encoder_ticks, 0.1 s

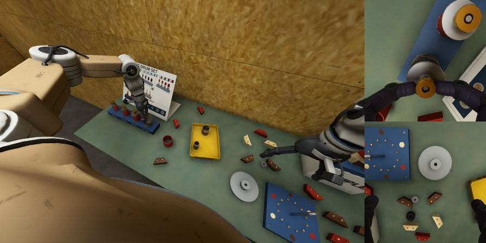R joints 108 28 -98 112 -84 14 83, 356 -201 262, 0 0 -100, 0 100 0, 126, tips 0 -74 146, 0 74 147. L joints 85 54 -105 80 -70 1 -32, 395 444 104, 0 -1 -100, 85 53 0, 21, tips 0 20 129, 0 -18 130. Torso joints 638. Base. Head 28 51. Camera 83 37 651, 55 29 -78, 47 -88 0
3272,2366,931,3320,1088,2209,2997,126,0,-74,146,0,74,147,3019,2666,848,2962,1249,2055,1689,21,0,20,129,0,-18,130,638,0,0,2048,2366,2633

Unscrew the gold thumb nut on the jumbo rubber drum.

3272,2366,931,3319,1088,2210,2997,126,0,-74,146,0,74,147,2993,2671,895,2958,1228,2037,1992,6,0,15,127,0,-8,125,638,0,0,2048,2366,2633
